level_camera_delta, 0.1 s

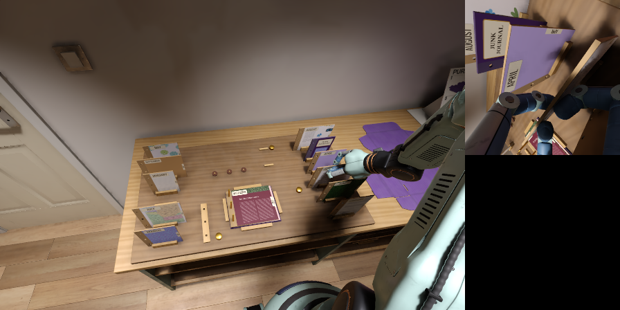R 364 637 459, -30 79 54, -3 56 -83, 19, tips 0 11 132, 17 13 107, -16 13 107. Base. Head -9 52. Camera 765, 0 78 62, 100 0 0

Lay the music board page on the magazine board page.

R500502498499500500511t500520479i500496501m500496502 B500500500
